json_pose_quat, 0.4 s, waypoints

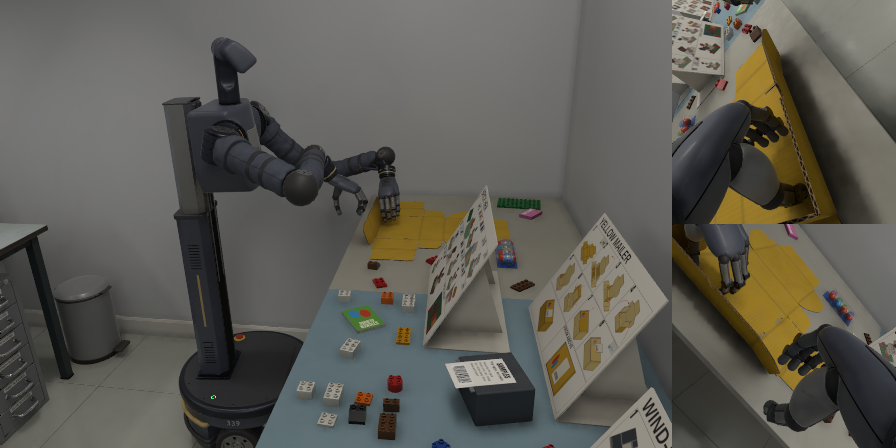R 429 -73 122, 0 0 -100, 99 17 0, 47, tips 15 16 124, 21 77 125, 4 78 125, -12 78 122, -28 81 109. L 554 129 30, 12 -2 -99, 6 100 -1, 62, tips 15 -8 124, 21 -85 125, 4 -85 125, -12 -86 122, -28 -88 109. Base. Camera 550 -1775 726, -9 93 -36, 100 8 -5
{"right": {"position": [0.429, -0.073, 0.122], "rotation": [0.002, 0.645, 0.764, 0.000], "gripper": 0.047, "thumb": [0.015, 0.016, 0.124], "index": [0.021, 0.077, 0.125], "middle": [0.004, 0.078, 0.125], "ring": [-0.012, 0.078, 0.122], "little": [-0.028, 0.081, 0.109]}, "left": {"position": [0.554, 0.129, 0.030], "rotation": [0.061, 0.031, 0.998, -0.006], "gripper": 0.062, "thumb": [0.015, -0.008, 0.124], "index": [0.021, -0.085, 0.125], "middle": [0.004, -0.085, 0.125], "ring": [-0.012, -0.086, 0.122], "little": [-0.028, -0.088, 0.109]}, "base": [0.000, 0.000, 0.000]}

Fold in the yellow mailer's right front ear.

{"right": {"position": [0.429, -0.073, 0.121], "rotation": [0.001, 0.644, 0.765, -0.001], "thumb": [0.015, 0.015, 0.124], "index": [0.021, 0.078, 0.125], "middle": [0.004, 0.077, 0.125], "ring": [-0.012, 0.078, 0.121], "little": [-0.027, 0.081, 0.109]}, "left": {"position": [0.549, 0.129, -0.004], "rotation": [0.077, 0.031, 0.997, -0.004], "middle": [0.004, -0.086, 0.125]}}
